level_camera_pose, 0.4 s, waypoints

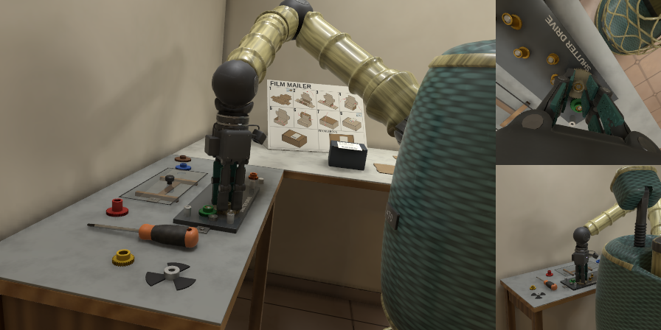R -21 256 706, 0 100 1, 38 1 -93, 24. Base. Camera 293, 2 25 97, 100 -9 0
R495564426500600501538501407024 B500500500

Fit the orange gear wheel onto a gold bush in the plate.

R495559427
